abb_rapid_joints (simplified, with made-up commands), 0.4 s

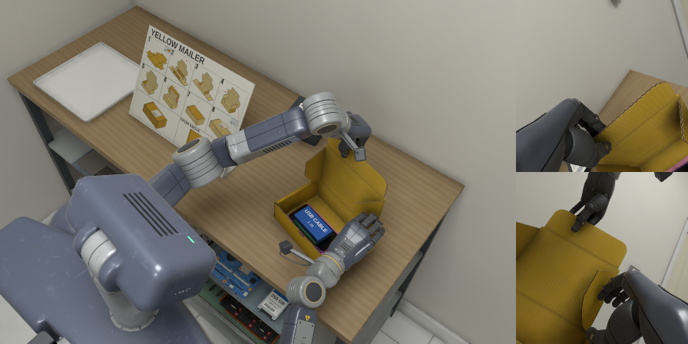R joints 3 6 -29 104 -57 -36 61, 578 -95 1000, 80 1 -60, 60 -13 79, 46, tips 15 16 124, 20 75 126, 4 78 125, -13 78 121, -27 81 109. L joints 2 85 -51 58 38 -87 22, 661 17 1125, 6 13 -99, -96 29 -2, 0, tips 15 -38 124, 21 -50 125, 5 -50 125, -13 -50 122, -28 -49 110. Torso joints 597. Base. Camera -76 -316 2011, 48 40 -78, 64 -77 0
T_ROB_R: MoveAbsJ [3.4,6.2,-28.7,103.9,-56.8,-35.5,61.2], v10, fine, tool0;
T_ROB_R: g_MoveTo 45.8;
T_ROB_R: Set_thumb [15.2,15.6,124.1];
T_ROB_R: Set_index [20.4,74.9,125.8];
T_ROB_R: Set_middle [4.3,78.0,125.3];
T_ROB_R: Set_ring [-12.6,78.2,121.4];
T_ROB_R: Set_little [-27.1,80.6,108.9];
T_ROB_L: MoveAbsJ [2.2,84.8,-51.2,58.2,37.8,-87.4,21.7], v10, fine, tool0;
T_ROB_L: g_MoveTo 0.0;
T_ROB_L: Set_thumb [14.6,-37.8,124.0];
T_ROB_L: Set_index [21.4,-50.1,124.8];
T_ROB_L: Set_middle [4.8,-50.3,124.7];
T_ROB_L: Set_ring [-13.1,-49.7,122.2];
T_ROB_L: Set_little [-27.7,-49.2,109.6];
Set_torso [596.9];
Set_base [0.0,0.0,0.0];

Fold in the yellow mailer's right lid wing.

T_ROB_R: MoveAbsJ [-3.5,16.1,-30.8,88.3,-79.7,-45.8,80.4], v200, fine, tool0;
T_ROB_R: g_MoveTo 47.6;
T_ROB_R: Set_thumb [15.2,15.7,124.1];
T_ROB_R: Set_index [22.3,78.7,125.6];
T_ROB_R: Set_ring [-12.6,77.7,121.4];
T_ROB_L: MoveAbsJ [2.1,84.7,-51.3,58.5,37.7,-87.5,22.4], v10, fine, tool0;
T_ROB_L: Set_thumb [17.8,-65.0,112.1];
T_ROB_L: Set_index [19.8,-38.1,119.4];
T_ROB_L: Set_middle [4.3,-44.6,121.5];
T_ROB_L: Set_ring [-11.7,-43.5,119.4];
T_ROB_L: Set_little [-26.6,-47.8,108.8];
Set_base [0.0,0.1,0.0];
